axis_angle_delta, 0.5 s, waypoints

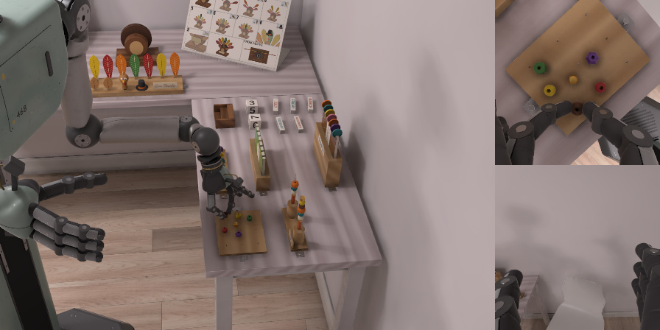R 476 -345 651, 89 43 -18, 44 -90 2, 126, tips 0 -75 145, 23 74 147, 0 74 147, -23 74 147. L 461 296 53, 29 -11 -95, -38 -93 0, 10, tips 0 15 145, 23 -95 136, 0 -13 146, -23 -91 139. Base. Camera 899 -936 1334, -22 73 -64, 95 31 3

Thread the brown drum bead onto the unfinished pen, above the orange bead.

right position: 0.0 0.0 0.0
left position: 6.3 3.1 6.0; rotation: -0.03 -0.01 1.00 9.8; gripper: 0.0; thumb: 0.0 -0.5 -0.2; index: 0.0 1.0 0.6; middle: 0.0 0.8 -0.3; ring: 0.0 -0.1 -0.1
base: 0.0 0.0 0.0
